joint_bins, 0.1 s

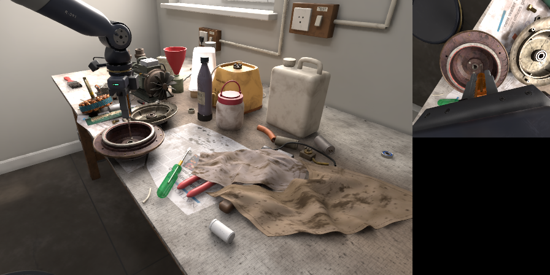R joints -6 50 72 0 58 40, 586 52 125, -1 0 -100, 57 82 0, 19. Torso joints 505. Base. Camera 356 -702 461, 50 71 -49, 82 -57 0

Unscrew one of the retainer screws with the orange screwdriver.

128 128 128 128 127 173 1 128 128 128 128
